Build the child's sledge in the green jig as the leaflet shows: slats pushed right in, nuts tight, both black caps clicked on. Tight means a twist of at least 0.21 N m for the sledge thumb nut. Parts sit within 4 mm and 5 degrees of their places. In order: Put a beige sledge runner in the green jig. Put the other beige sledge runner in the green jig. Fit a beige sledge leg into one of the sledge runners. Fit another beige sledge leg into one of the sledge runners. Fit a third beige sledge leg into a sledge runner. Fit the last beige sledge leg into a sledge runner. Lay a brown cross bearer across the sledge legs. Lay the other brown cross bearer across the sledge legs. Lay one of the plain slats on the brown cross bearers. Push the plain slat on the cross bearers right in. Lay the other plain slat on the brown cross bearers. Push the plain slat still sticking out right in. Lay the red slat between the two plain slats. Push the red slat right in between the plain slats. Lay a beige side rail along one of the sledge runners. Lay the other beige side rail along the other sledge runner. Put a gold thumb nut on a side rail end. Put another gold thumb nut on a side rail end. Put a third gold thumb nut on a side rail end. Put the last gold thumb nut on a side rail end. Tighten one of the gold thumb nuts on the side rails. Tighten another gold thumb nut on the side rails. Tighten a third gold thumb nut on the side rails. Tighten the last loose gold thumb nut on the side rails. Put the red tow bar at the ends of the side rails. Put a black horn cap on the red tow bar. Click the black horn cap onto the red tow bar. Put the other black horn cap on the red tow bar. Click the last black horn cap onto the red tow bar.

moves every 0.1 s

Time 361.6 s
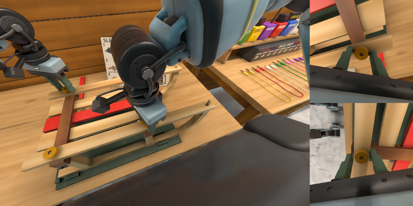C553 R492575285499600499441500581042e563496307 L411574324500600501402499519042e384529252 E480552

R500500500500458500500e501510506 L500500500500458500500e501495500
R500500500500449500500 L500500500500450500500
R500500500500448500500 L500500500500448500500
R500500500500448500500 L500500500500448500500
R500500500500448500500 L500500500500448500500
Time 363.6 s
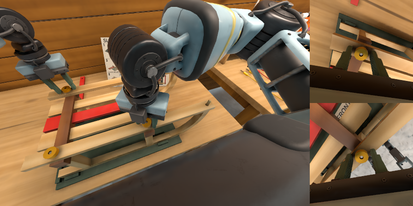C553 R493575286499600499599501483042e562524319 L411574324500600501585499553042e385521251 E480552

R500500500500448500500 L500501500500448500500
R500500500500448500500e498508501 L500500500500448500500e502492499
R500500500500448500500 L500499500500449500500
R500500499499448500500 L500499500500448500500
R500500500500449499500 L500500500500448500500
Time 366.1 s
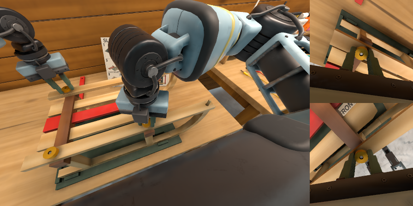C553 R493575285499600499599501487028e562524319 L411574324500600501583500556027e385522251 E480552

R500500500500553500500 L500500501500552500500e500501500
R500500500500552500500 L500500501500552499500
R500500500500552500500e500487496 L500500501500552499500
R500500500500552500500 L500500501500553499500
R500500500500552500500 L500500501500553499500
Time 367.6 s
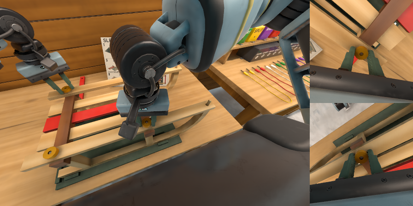C553 R492575285499600499400499505030e563503312 L410574324500600501422501437029e384528251 E480552

R500500501500512500500 L501500500499511500500
hold
R500500500
R500500500500502500500 L500500501500502500500
R500500500500512500500 L500500501500512500500
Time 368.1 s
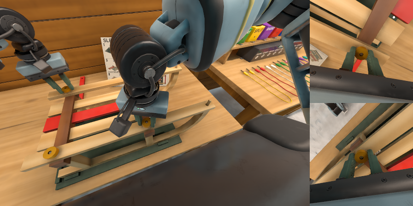C553 R492575285499600499401499516029e563503311 L411574324500600501416500446027e384528252 E480552

R500500500500523500500 L500500501500523500500
R500500500500527500500 L501500500500528500500
R500500500500526500500 L501500500500528500500
R500500500500516500500 L500500500500518500500e500498500
hold
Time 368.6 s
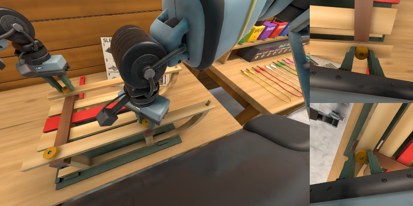C553 R492575285499600499416500554028e563500310 L411574324500600501401500485030e384528252 E480552

hold
L500500500500507500500
L500500500500513500500
L500500500500509500500
L500500500500503500500
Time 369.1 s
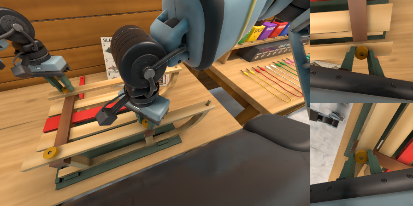C553 R492575285499600499416500554028e563500310 L411574324500600501400500497029e384528252 E480552

hold
hold
L500500500500500500513
hold
hold
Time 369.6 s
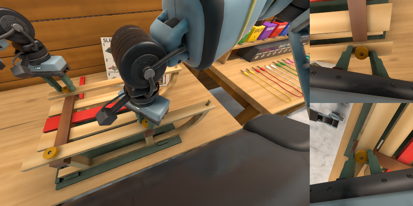C553 R492575285499600499416500555028e563500310 L411574324500600501400500498042e384528252 E480552

hold
L500500500500490500500
L500500500500471500500
L500500500500459500500
L500500500500455500500
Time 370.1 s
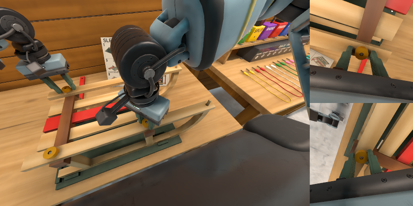C553 R492575285499600499416500555028e563500310 L411574324500600501411500454042e384528252 E480552

L500500500500454500500e500495499
L500500500500454500500
L500499500501455500500
L500501500500455500500
L500500500500455500500
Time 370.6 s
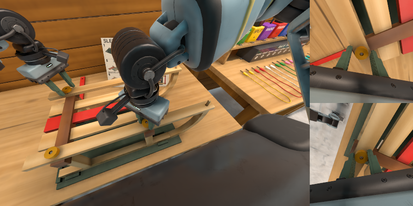C553 R492576285499600499416500555028e563500310 L410575324500600501470501405042e384527252 E480552

L501500500500454500500e501496499
L500500500500454500500
L500499500500455500500
L500499500500465500500
L500500500500483500500
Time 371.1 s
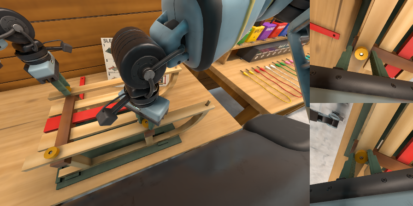C553 R492576285499600499416500555028e563500310 L411575324500600501551501414042e384526252 E480552

hold
hold
L500500500500501500460
L500500500500500500460
L500500500500500500460
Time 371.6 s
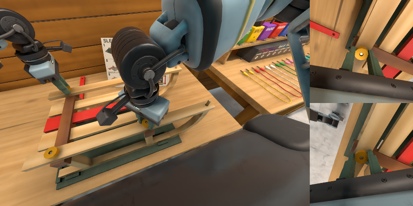C553 R492576285499600499416500555028e563500310 L411575324500600501552501415027e384526252 E480552

hold
hold
hold
L500500501500507500500
L500500501500518500500
L500500500500527500500
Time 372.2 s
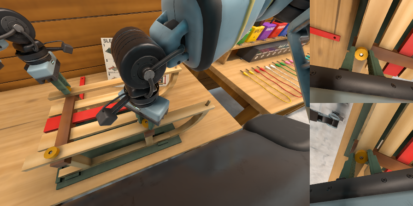C553 R492576285499600499416500555028e563500310 L411575324500600501542501409029e385526252 E480552

L499500500500530500500
L499500500500524500500e501497500
Re499497497 L500500501500511500500
hold
hold
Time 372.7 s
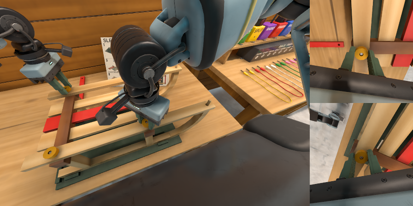C553 R492575285499600499416500555028e563499309 L411574324500600501511501401029e385525252 E480552

hold
L500500501500511500500
L500500501500520500500
L500500501501515500500
hold
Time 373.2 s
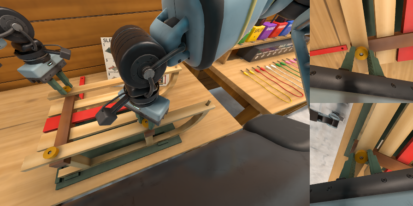C553 R492575285499600499416500555028e563499309 L411574324500600501492501400029e385525251 E480552

hold
L500500501500522500500
L500500501500543500500
L500500501500551500500
L500500501500549500500
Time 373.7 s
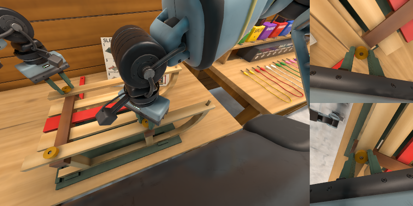C553 R492575285499600499416500555028e563499309 L410574324500600501436501423030e384527252 E480552

L501500500499531500500
hold
L501501500500502500500
hold
R500500500500501500516 L500500500500500500516
hold
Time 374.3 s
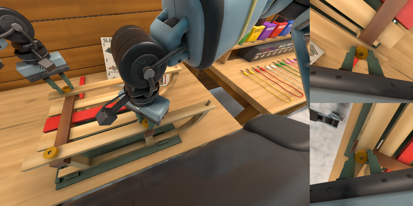C553 R492575285499600499416500555029e563499309 L411574324499600501423500436029e384527252 E480552

hold
hold
L500500500
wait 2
R501487502500500500512 L499486498
R503475506500499500500 L496473493
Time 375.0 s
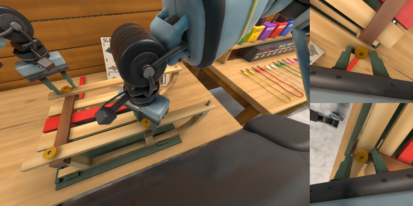C553 R493573285499600499417500555046e564498308 L411572324500600501423500436044e385526251 E480552

R509480521500497500500 L489474476500499500500
R516492537500495499500 L482483460500498500500
R519498546500495499500 L477487454500498500500e471494456
R520500547500495500500 L477488452500498500500
R521500547500494500500 L478488451
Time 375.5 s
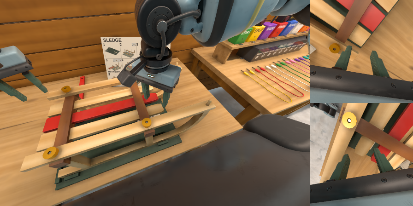C553 R501567305499600498412500548056e578503310 L401561304499600502425501433044e372522233 E480552

R521500547501494500500 L478488451499498499500
R521501547501494500500 L477488451499498499500
R521500548501494500500 L477488451499498500500
R521500547500494500500 L478488453
R520500547500494500500e506507501 L480489456499499500500
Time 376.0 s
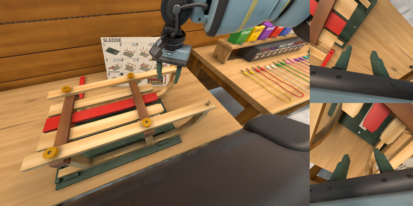C553 R512567329498600499408499539056e588511311 L389556280500600501428501431044e363525208 E480552

R520500547501494499500 L485492467
R520499547501495500500 L490495479500499500500
R521500548500495500500 L495498491
R521501548500494500500
R520501547501494500500
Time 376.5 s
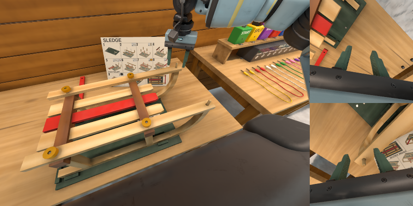C553 R525567358498600499404499528056e587515313 L383552267500600502429501430044e362527198 E480552

R519501546501494500500 L500500500
R517506541501494500500
R514514534501496500500
R509526523501497499500
R505537514
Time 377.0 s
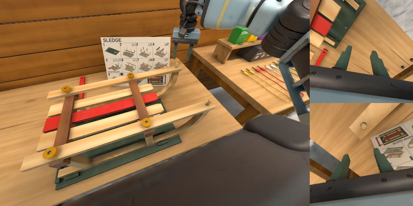C553 R534574378499600499402499519056e580522316 L383552267500600501429501430044e362527198 E480552

R501543507e498517504
R500542502e501516503
R499533500e502514501
R500521500e502508500
R500509500
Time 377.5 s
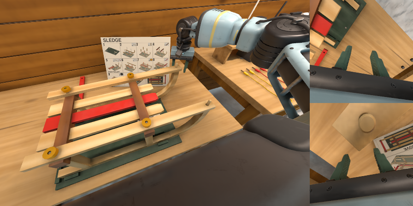C553 R534593380499600500402499519056e580529318 L383552267500600501429501430044e362527198 E480552

hold
hold
hold
B502503504
B506507510
B511513517
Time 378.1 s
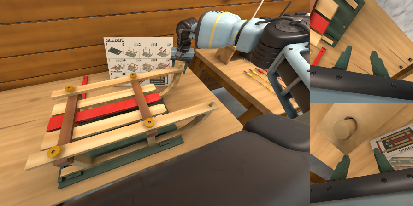C553 R534594380499600500402499519056e581530317 L383552267499600501429501430044e362527199 E480552

B515518523
B518523529
B521527535
B523530539
B525533543
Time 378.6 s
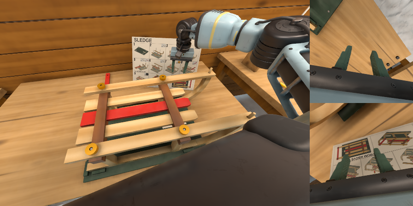C553 R534594380499600500402499519056e580530318 L383552267500600501429501430044e362527198 E480552

L499501500 B527535545
B528537547
B528537548
B528537548
B527535546
